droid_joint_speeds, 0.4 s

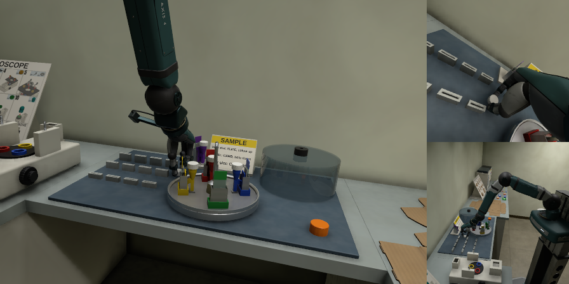R joints 29 67 93 -17 6, 593 -279 23, 4 5 -100, 83 -56 0, 9, tips 15 29 124, 16 62 125, 6 44 71. Torso joints 827. Base. Camera -186 -270 313, 96 -12 -26, -10 -99 7

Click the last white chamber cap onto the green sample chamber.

[0.00, -0.04, 0.03, 0.01, 0.00, 1.00, 0.000, -0.003, -0.001, 0.000, 0.000, 0.000, 0.000, 0.000, -0.009, 0.000, 0.000, 0.000, 0.000]
